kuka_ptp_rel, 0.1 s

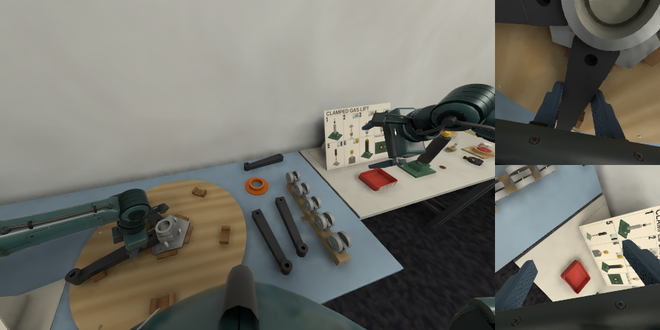R joints 126 78 -120 113 -104 61 -52, 512 -384 308, 62 0 -78, 78 0 62, 110. L joints 60 61 -88 113 57 -95 1, 360 350 52, -7 39 -92, -82 -55 -17, 36. Torso joints 421. Base. Camera 114 -3 579, 77 -3 -64, -4 -100 0

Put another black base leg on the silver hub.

R: PTP_REL {A1 -0.03, A2 -0.10, A3 -0.01, A4 -0.05, A5 0.00, A6 -0.01, A7 0.05}
L: PTP_REL {A1 -0.09, A2 -0.06, A3 -0.04, A4 -0.23, A5 -0.07, A6 0.17, A7 -0.10}
L: GRIP(28.0)
